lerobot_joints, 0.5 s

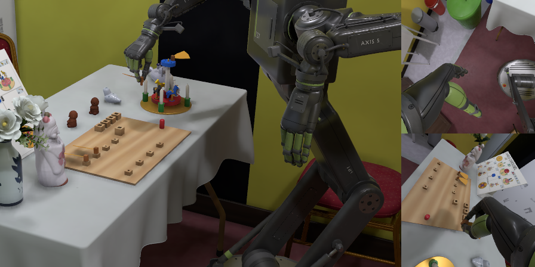R joints 93 92 -116 115 -86 34 157, 376 -368 899, 0 0 -100, 79 61 0, 1, tips 16 34 124, 16 55 125, 7 45 63, -10 43 56, -22 41 51. L joints 65 132 -69 136 101 -77 41, 140 429 1030, -47 -32 -83, -68 -47 56, 96, tips 15 12 123, 21 -106 124, 4 -106 125, -13 -107 122, -28 -104 102. Torso joints 452. Base. Camera 721 1685 1635, -24 -88 -41, -97 24 6
{"right_j1.pos": 92.8, "right_j2.pos": 92.2, "right_j3.pos": -115.8, "right_j4.pos": 114.5, "right_j5.pos": -85.7, "right_j6.pos": 33.8, "right_j7.pos": 157.0, "right_grip.pos": 1, "right_thumb_x.pos": 15.5, "right_thumb_y.pos": 34.1, "right_thumb_z.pos": 123.7, "right_index_x.pos": 16.2, "right_index_y.pos": 55.1, "right_index_z.pos": 125.2, "right_middle_x.pos": 6.9, "right_middle_y.pos": 45.0, "right_middle_z.pos": 62.7, "right_ring_x.pos": -9.8, "right_ring_y.pos": 43.2, "right_ring_z.pos": 55.5, "right_little_x.pos": -21.8, "right_little_y.pos": 41.4, "right_little_z.pos": 50.6, "left_j1.pos": 64.7, "left_j2.pos": 132.0, "left_j3.pos": -69.3, "left_j4.pos": 136.5, "left_j5.pos": 100.7, "left_j6.pos": -77.1, "left_j7.pos": 41.4, "left_grip.pos": 100, "left_thumb_x.pos": 15.1, "left_thumb_y.pos": 12.0, "left_thumb_z.pos": 123.1, "left_index_x.pos": 21.1, "left_index_y.pos": -105.7, "left_index_z.pos": 124.2, "left_middle_x.pos": 4.0, "left_middle_y.pos": -106.2, "left_middle_z.pos": 125.3, "left_ring_x.pos": -12.5, "left_ring_y.pos": -106.9, "left_ring_z.pos": 121.5, "left_little_x.pos": -28.1, "left_little_y.pos": -104.4, "left_little_z.pos": 102.2, "t1.pos": 452.3, "forward.pos": 0.0, "left.pos": 0.0, "turn_left.pos": 0.0}

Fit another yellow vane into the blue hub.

{"right_j1.pos": 98.3, "right_j2.pos": 112.4, "right_j3.pos": -112.0, "right_j4.pos": 114.6, "right_j5.pos": -81.2, "right_j6.pos": 45.4, "right_j7.pos": 149.8, "right_grip.pos": 0, "right_thumb_x.pos": 17.1, "right_thumb_y.pos": 44.9, "right_thumb_z.pos": 120.2, "right_index_x.pos": 17.6, "right_index_y.pos": 43.9, "right_index_z.pos": 121.2, "right_middle_x.pos": 6.8, "right_middle_y.pos": 45.0, "right_middle_z.pos": 62.6, "right_ring_x.pos": -9.9, "right_ring_y.pos": 43.5, "right_ring_z.pos": 55.3, "right_little_x.pos": -21.4, "right_little_y.pos": 41.5, "right_little_z.pos": 50.6, "left_j1.pos": 64.7, "left_j2.pos": 132.0, "left_j3.pos": -69.4, "left_j4.pos": 136.5, "left_j5.pos": 100.5, "left_j6.pos": -77.0, "left_j7.pos": 41.5, "left_grip.pos": 100, "left_thumb_x.pos": 15.1, "left_thumb_y.pos": 12.0, "left_thumb_z.pos": 123.1, "left_index_x.pos": 21.1, "left_index_y.pos": -105.6, "left_index_z.pos": 124.2, "left_middle_x.pos": 4.0, "left_middle_y.pos": -106.2, "left_middle_z.pos": 125.3, "left_ring_x.pos": -12.5, "left_ring_y.pos": -106.9, "left_ring_z.pos": 121.5, "left_little_x.pos": -28.1, "left_little_y.pos": -104.4, "left_little_z.pos": 102.2, "t1.pos": 452.7, "forward.pos": 0.0, "left.pos": 0.1, "turn_left.pos": 0.0}
